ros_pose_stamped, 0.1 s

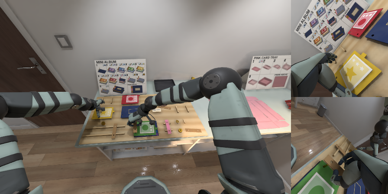R 435 43 69, -8 0 -100, -1 100 0, 10, tips 15 23 91, 15 53 92, 6 38 53, -8 36 47. L 579 284 62, 1 1 -100, -100 -1 -1, 81, tips 13 22 96, 18 -101 97, 3 -102 98, -11 -102 95. Base. Camera 136 -3 616, 70 -4 -71, -6 -100 0
right_pose: {position: {x: 0.4347, y: 0.0434, z: 0.0687}, orientation: {x: 0.007, y: -0.999, z: 0.001, w: 0.042}}
right_gripper: {position: 0.0098}
right_thumb: {thumb_x: 0.0147, thumb_y: 0.0229, thumb_z: 0.0913}
right_index: {index_x: 0.0147, index_y: 0.0528, index_z: 0.0917}
right_middle: {middle_x: 0.0056, middle_y: 0.0379, middle_z: 0.0532}
right_ring: {ring_x: -0.0082, ring_y: 0.0363, ring_z: 0.0471}
left_pose: {position: {x: 0.5789, y: 0.2837, z: 0.0621}, orientation: {x: -0.711, y: 0.703, z: -0.001, w: 0.008}}
left_gripper: {position: 0.0806}
left_thumb: {thumb_x: 0.0126, thumb_y: 0.0225, thumb_z: 0.0959}
left_index: {index_x: 0.0179, index_y: -0.1011, index_z: 0.0969}
left_middle: {middle_x: 0.0034, middle_y: -0.1016, middle_z: 0.0979}
left_ring: {ring_x: -0.0106, ring_y: -0.1019, ring_z: 0.0948}
base: {forward: 0.0000, left: 0.0000, turn_left: 0.000}

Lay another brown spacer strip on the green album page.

right_pose: {position: {x: 0.4346, y: 0.0432, z: 0.0680}, orientation: {x: 0.002, y: -0.999, z: 0.005, w: 0.043}}
right_gripper: {position: 0.0000}
right_thumb: {thumb_x: 0.0145, thumb_y: 0.0279, thumb_z: 0.0891}
right_index: {index_x: 0.0150, index_y: 0.0471, index_z: 0.0897}
right_middle: {middle_x: 0.0057, middle_y: 0.0380, middle_z: 0.0531}
right_ring: {ring_x: -0.0082, ring_y: 0.0364, ring_z: 0.0471}
left_pose: {position: {x: 0.5789, y: 0.2836, z: 0.0571}, orientation: {x: -0.711, y: 0.703, z: -0.001, w: 0.008}}
left_index: {index_x: 0.0178, index_y: -0.1008, index_z: 0.0966}
left_middle: {middle_x: 0.0035, middle_y: -0.1014, middle_z: 0.0984}
left_ring: {ring_x: -0.0106, ring_y: -0.1017, ring_z: 0.0949}
base: {forward: -0.0001, left: 0.0001, turn_left: 0.000}
